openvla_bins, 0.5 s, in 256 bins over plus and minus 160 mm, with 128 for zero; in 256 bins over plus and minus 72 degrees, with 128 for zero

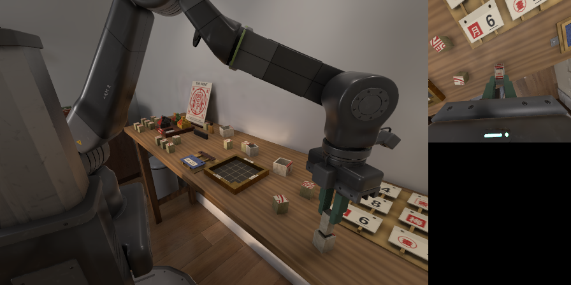R 229 138 394, 6 91 41, 30 37 -88, 17. Base. Camera 396, -6 -91 -41

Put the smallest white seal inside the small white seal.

129 153 139 128 128 128 0 128 128 128
